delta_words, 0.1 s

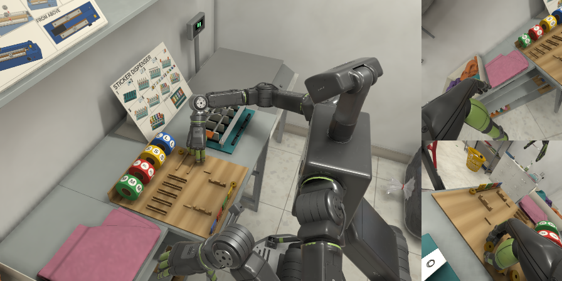R -37 989 970, 1 100 0, -6 0 -100, 17, tips 15 29 124, 23 62 125, 6 61 125, -10 40 60, -21 40 54. L -49 773 377, 1 100 0, 95 -1 -31, 96, tips 15 12 123, 21 -106 124, 4 -106 125, -13 -107 122, -28 -104 102. Base. Camera 1792, 0 68 73, 100 0 0

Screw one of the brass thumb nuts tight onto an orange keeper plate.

R up 19 away 2 ccw 2 close 15t500508498i499495499m500496499r500501498l500500498 L right 0 tipaway 0 B500500500
